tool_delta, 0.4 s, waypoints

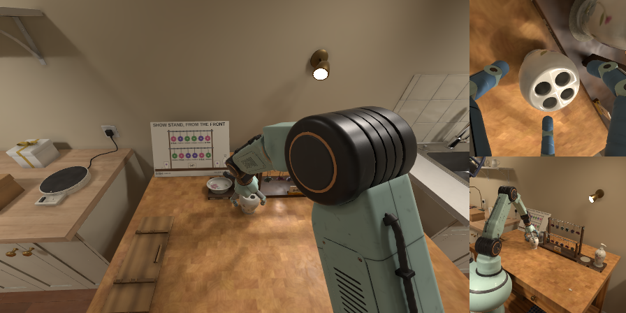R 60 582 476, 16 95 26, 86 -26 43, 110, tips 0 -63 146, 55 32 147, -55 31 147. Base. Camera 684, 0 61 79, 100 0 0

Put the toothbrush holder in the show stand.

R500502529500500501463t500514500i486492500m514492500 B500500500
